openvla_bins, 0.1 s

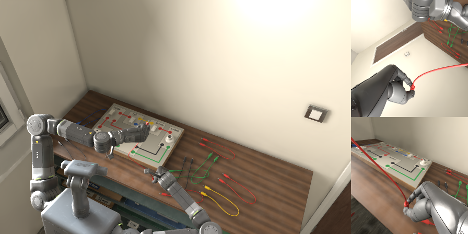R -110 326 1701, -43 56 70, 23 -69 69, 1, tips 16 35 124, 16 57 125, 6 44 63, -10 41 56, -22 41 51. L -136 43 1495, 40 -55 73, -92 -30 27, 0, tips 14 -36 124, 18 -58 127, 6 -45 62, -10 -44 55, -22 -42 51. Base. Camera 2364, 2 -68 -74

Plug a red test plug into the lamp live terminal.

131 121 121 128 130 131 0 128 128 128 128 128 128 128 128 128 128 129 127 128 128 128 126 130 134 118 121 123 0 128 128 128 128 126 128 128 128 128 128 128 128 128 128 128 128 128 128
